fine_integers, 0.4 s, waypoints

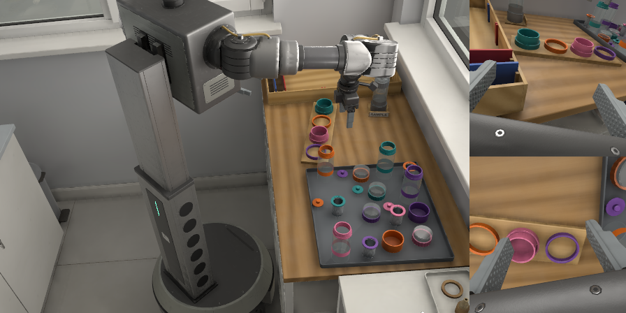R 476 -329 164, 0 0 -100, -58 -82 0, 82. L 447 123 113, 38 -91 -17, -92 -39 0, 110. Base. Camera -691 -1180 1305, 45 59 -68, 74 -67 -9
47633,-32868,16406,29938,-9515,-13,8201,44692,12322,11270,16490,-10926,13808,11000,0,0,0

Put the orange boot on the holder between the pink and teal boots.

39390,-45933,15736,29941,-9524,-17,8201,44670,12341,11284,16492,-10925,13813,11000,-5,0,-2
